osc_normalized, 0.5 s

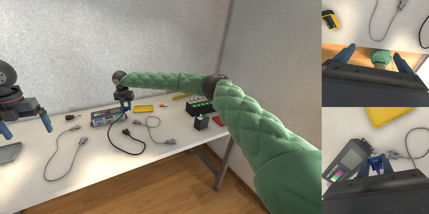R 961 -60 94, 13 -6 -99, -40 -92 0, 33. L 659 294 233, 0 0 -100, 0 -100 0, 110. Camera 151 -25 567, 82 -27 -51, -31 -95 1

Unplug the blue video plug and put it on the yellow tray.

[0.455, -0.418, -0.081, -0.001, 0.000, -0.090, 0.58, 0.001, 0.000, 0.002, 0.000, 0.000, -0.001, -1.00]
